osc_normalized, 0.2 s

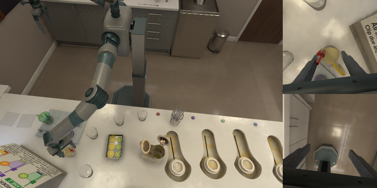R 621 2 396, 0 0 -100, 0 -100 0, 128. L 275 859 71, 0 0 -100, 65 76 0, 76. Base. Camera -222 1100 1202, 4 -55 -83, -100 -9 1

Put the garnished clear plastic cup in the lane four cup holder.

[0.000, 0.000, 0.000, 0.000, 0.000, 0.000, -1.00, -0.015, -0.005, 0.162, -0.003, 0.001, -0.042, -0.14, 0.000, 0.000, 0.000]
